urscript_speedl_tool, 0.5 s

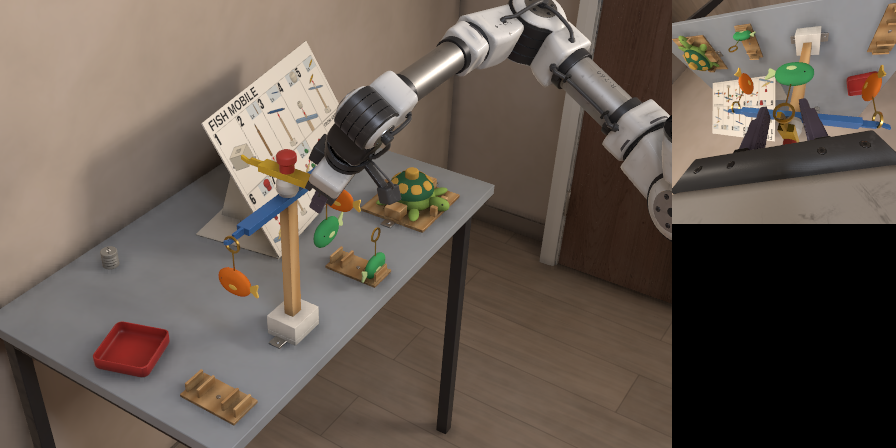R -18 731 1145, -24 83 49, -53 32 -79, 42. Base. Camera 1040, 0 57 82, 100 0 0

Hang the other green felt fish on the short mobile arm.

speedl(in_tool([0.016, -0.009, -0.065, -0.02, 0.02, 0.00]), a=5)
rq_move(135)
set_base([0.000, 0.000, 0.000])
